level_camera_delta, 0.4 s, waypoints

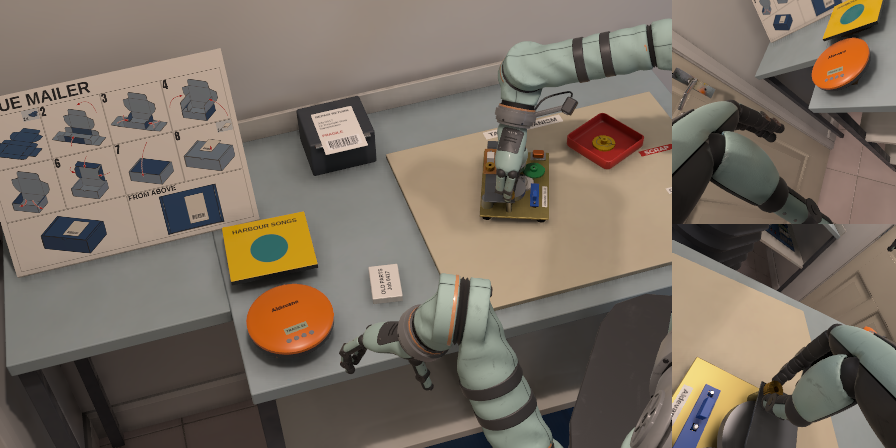R 194 1155 1181, 1 100 0, -42 1 -91, 2, tips 12 29 104, 13 51 106, 6 36 59. L -16 1028 740, 0 100 0, 92 0 -40, 81, tips 13 10 103, 18 -89 104, 3 -89 105. Base. Camera 1222, -6 71 70, 100 8 0

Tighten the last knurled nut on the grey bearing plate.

R501500501500589501498t502510497i502489496m500500497 L500500500500500500500 B500500500
